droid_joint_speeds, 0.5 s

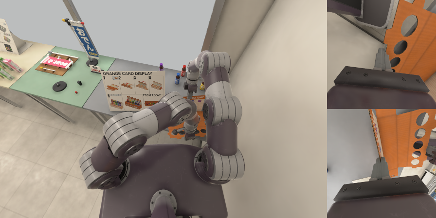R joints 1 58 7 75 -1 54 -92, 503 -198 149, -23 -1 -97, -97 -5 23, 1. L joints -58 46 41 70 16 27 -44, 248 -162 55, -14 -1 -99, 99 5 -14, 0. Torso joints 826. Base. Camera 6 -4 864, 50 -2 -87, -4 -100 0

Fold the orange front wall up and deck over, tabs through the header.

[0.00, 0.00, 0.00, 0.00, 0.00, 0.00, 0.00, 1.00, 0.13, -0.10, -0.10, 0.02, -0.47, 0.04, 0.31, 0.84, 0.000, 0.000, 0.000, 0.000]
